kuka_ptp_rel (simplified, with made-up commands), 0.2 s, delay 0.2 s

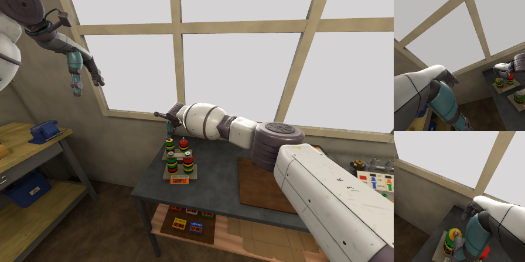R joints 100 0 -91 56 59 -53 70, 905 256 173, 0 29 -96, 100 3 1, 28, tips 24 24 133, 25 91 135, 9 54 93. L joints 93 63 -36 102 66 -104 34, 669 462 530, 0 0 -100, -99 -17 0, 119, tips 22 14 152, 30 -130 154, 6 -130 154. Torso joints 524. Base. Camera 172 10 661, 85 9 -52, 10 -99 0

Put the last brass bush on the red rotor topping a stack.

R: PTP_REL {A1 0.41, A2 6.21, A3 -0.46, A4 8.68, A5 -2.04, A6 -1.54, A7 3.64}
R: GRIP(26.2)
R: SET_thumb({thumb_x -1.0, thumb_y -3.5, thumb_z 1.0})
R: SET_index({index_x -1.0, index_y 4.4, index_z 1.8})
R: SET_middle({middle_x 0.0, middle_y 1.0, middle_z 2.0})
L: PTP_REL {A1 -0.17, A2 0.25, A3 0.14, A4 0.01, A5 0.17, A6 0.17, A7 -0.10}
